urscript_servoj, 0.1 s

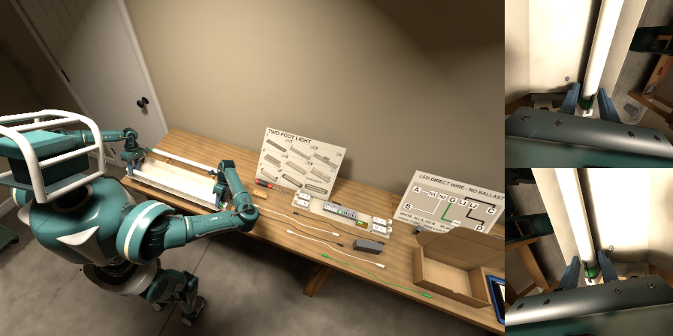R joints 61 45 -76 90 -89 99 -45, 396 -228 68, -43 7 -90, 90 -1 -43, 34. L joints 79 53 -102 86 -78 89 -58, 402 306 69, -43 -7 -90, -90 1 43, 34. Torso joints 490. Base. Camera -117 -601 1050, 61 23 -76, 37 -93 1
servoj([1.0675, 0.7840, -1.3210, 1.5659, -1.5603, 1.7274, -0.7818]) # right
rq_move(176) # right
servoj([1.3857, 0.9195, -1.7764, 1.5002, -1.3599, 1.5469, -1.0106]) # left
rq_move(176) # left
set_torso([0.490])
set_base([0.000, 0.000, 0.0000])

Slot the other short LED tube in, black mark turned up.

servoj([1.1102, 0.7771, -1.3042, 1.5549, -1.5470, 1.7612, -0.7811]) # right
servoj([1.4452, 0.9161, -1.7808, 1.4815, -1.3300, 1.5846, -1.0252]) # left
set_torso([0.491])
